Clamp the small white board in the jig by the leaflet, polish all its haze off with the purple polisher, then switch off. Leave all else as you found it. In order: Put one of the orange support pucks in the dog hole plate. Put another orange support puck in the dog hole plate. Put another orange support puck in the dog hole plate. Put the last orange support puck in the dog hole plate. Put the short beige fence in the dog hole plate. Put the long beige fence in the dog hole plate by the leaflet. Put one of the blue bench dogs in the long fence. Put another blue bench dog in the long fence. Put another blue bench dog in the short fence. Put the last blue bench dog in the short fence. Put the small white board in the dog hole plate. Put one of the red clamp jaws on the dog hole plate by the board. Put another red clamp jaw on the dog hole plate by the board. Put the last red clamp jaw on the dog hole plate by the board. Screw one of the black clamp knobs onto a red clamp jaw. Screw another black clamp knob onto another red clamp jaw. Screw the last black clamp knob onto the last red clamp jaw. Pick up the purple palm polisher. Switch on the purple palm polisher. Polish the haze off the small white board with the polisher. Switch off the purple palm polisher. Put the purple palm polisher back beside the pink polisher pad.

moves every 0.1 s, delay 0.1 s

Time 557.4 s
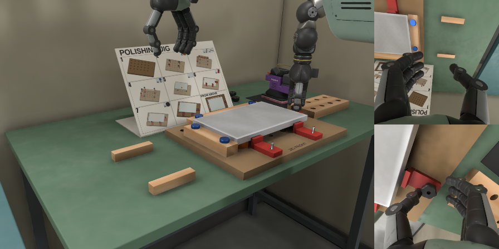C521 R603585523500600499531501595061t500457645i523531646m500536647r477531646e663468524 L493524443500600501420500440053t500537645i523465646m500465646r477465646e467442376

R491499515m500507499
R496500515t500499499m500503500
R502500515t500502500m500499500
R508499514t500504500
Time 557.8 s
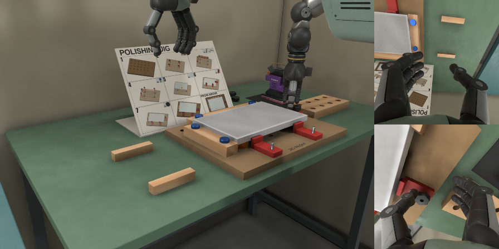C521 R600585530500600499531501595073t500451644i523540647m500542647r477540647e661468524 L493524443500600500420500440053t500537645i523465646m500465646r477465646e467442376

R514499511t500506501m500499500
R518500506t500507501
R522501500t500507501
R525501493t500506501
